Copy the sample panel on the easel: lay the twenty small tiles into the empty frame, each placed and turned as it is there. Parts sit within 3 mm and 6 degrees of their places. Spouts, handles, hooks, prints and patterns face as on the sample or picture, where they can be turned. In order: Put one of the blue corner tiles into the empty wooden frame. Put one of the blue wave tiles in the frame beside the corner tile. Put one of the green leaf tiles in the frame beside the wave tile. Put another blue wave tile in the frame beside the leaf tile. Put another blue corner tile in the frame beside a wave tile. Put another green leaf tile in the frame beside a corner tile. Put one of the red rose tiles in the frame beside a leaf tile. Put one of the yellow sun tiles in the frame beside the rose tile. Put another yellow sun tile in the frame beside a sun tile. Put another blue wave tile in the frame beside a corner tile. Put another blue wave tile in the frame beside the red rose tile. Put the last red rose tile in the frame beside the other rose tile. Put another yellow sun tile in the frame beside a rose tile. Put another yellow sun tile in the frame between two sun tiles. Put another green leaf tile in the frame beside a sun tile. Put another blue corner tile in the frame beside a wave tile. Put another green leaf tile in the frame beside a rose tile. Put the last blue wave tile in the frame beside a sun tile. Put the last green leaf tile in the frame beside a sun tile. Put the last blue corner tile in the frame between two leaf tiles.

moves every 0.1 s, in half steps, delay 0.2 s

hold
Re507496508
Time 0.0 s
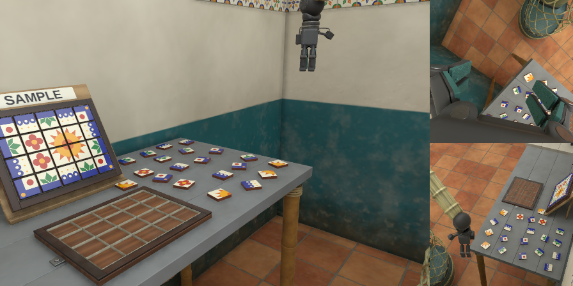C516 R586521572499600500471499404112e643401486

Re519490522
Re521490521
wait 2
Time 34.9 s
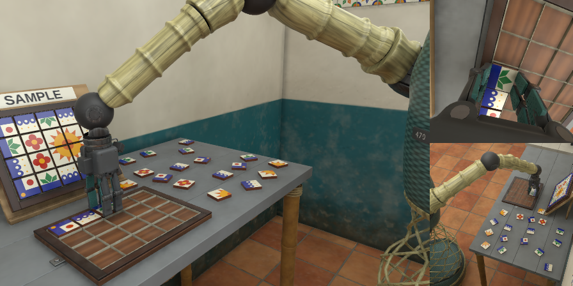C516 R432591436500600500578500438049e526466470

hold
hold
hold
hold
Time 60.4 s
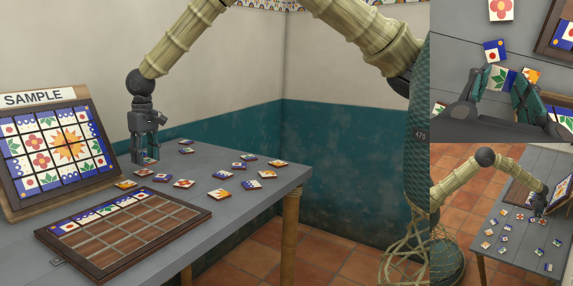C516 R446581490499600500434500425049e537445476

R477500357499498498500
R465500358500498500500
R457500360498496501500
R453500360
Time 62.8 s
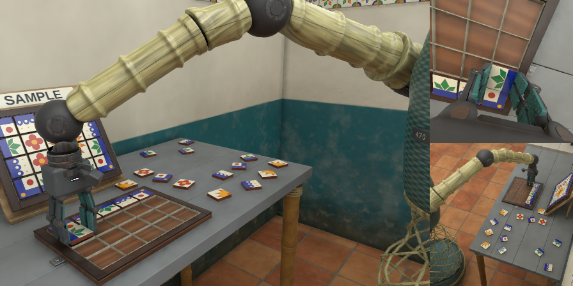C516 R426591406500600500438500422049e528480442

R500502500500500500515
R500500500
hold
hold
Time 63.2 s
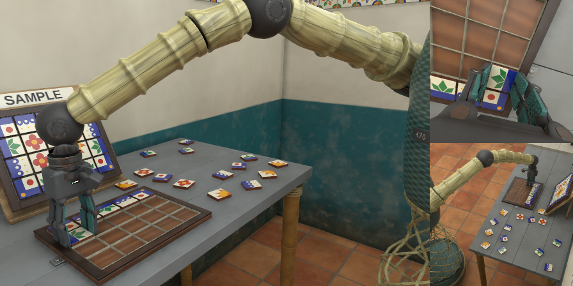C516 R426591406500600500438500422064e528480442

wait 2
R500492500
R501484502
R504472513
R506466529
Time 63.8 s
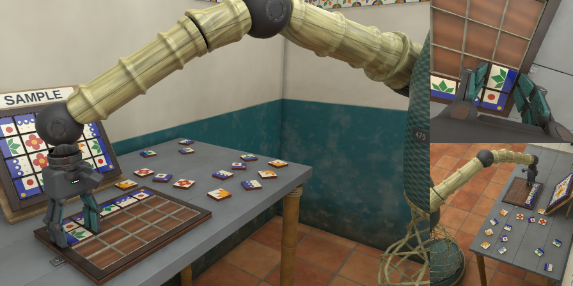C516 R426590406500600500438500422065e528479443

R510464562500502500500
R519470592
R525478616500504500500
R531488628
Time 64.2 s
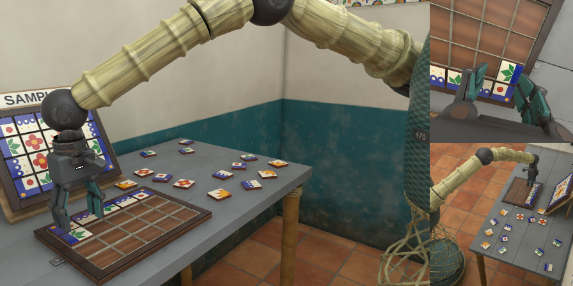C516 R428584416499600500437500422065e530468449

R534494632501504498500
R535498634501504498500
R535500634500504500500
R535498634500504500500
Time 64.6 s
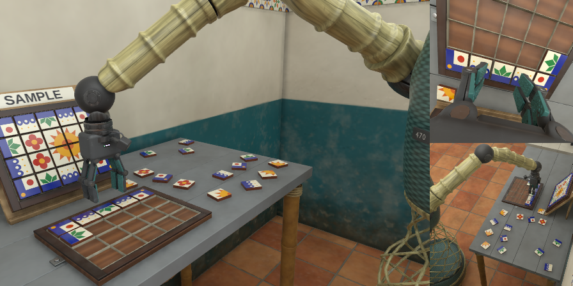C516 R434581443500600500435500424065e533455464

R532498632501504498500
R528500633501504498500
R522504633502504499500
R514506633502504499500e502492585
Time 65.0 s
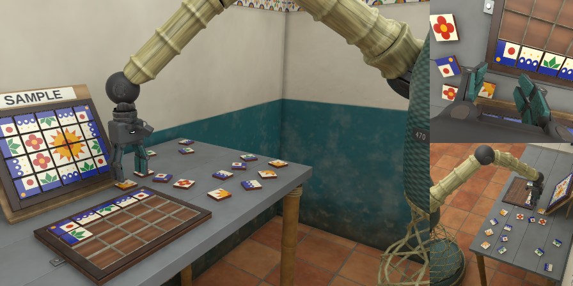C516 R442581473500600500433500426065e535447481

R498514621e492512579
R482522601500504500500
R475530566
R476526532
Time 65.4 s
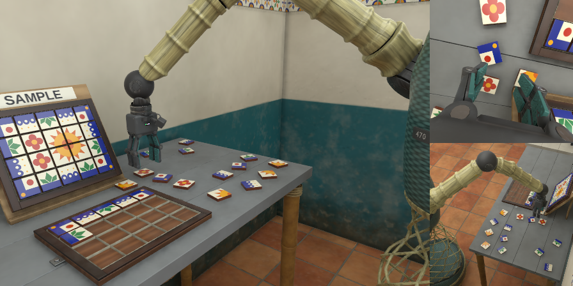C516 R443584500500600500431500428065e534449498

R486516510
R496508501
hold
hold
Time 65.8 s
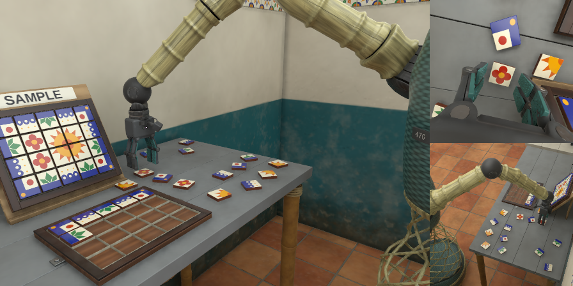C516 R439589507500600500430500428065e531453501

hold
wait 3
R500508500
R500516500
R502520499
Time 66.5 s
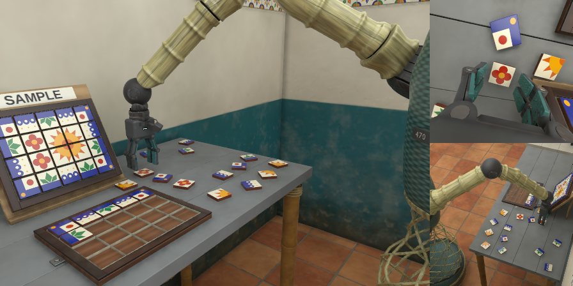C516 R439589507500600500430500428065e531454500

R502520499500498500500
R500516500
R499510498
R499504498
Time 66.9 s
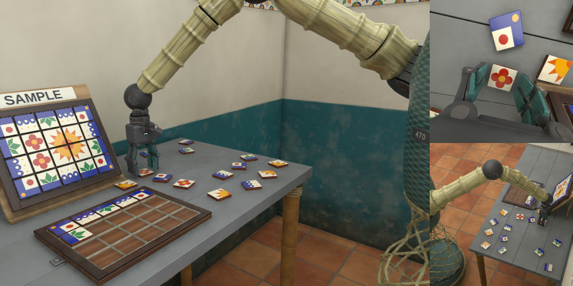C516 R439594507500600500431500428065e529456501

hold
R500500500500500500478
hold
hold
